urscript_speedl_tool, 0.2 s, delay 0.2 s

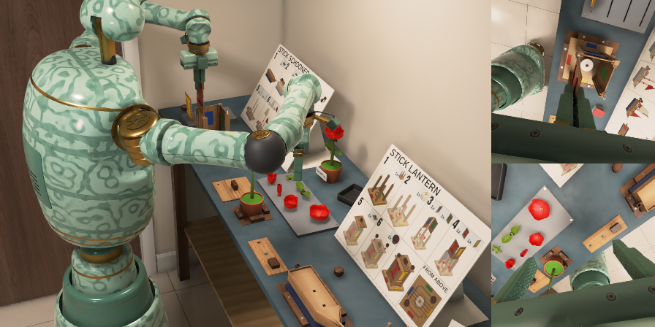R 140 909 1517, 0 100 0, -11 0 -99, 110. L -146 919 2025, -1 100 0, 94 1 35, 3. Base. Camera 1143, 0 51 86, 100 0 0

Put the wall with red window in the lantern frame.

speedl(in_tool([0.000, 0.000, 0.000, 0.00, 0.00, 0.00]), a=5) # right
rq_move(0) # right
speedl(in_tool([0.001, 0.000, 0.019, 0.00, 0.00, 0.00]), a=5) # left
rq_move(255) # left
set_base([0.000, 0.000, 0.00])
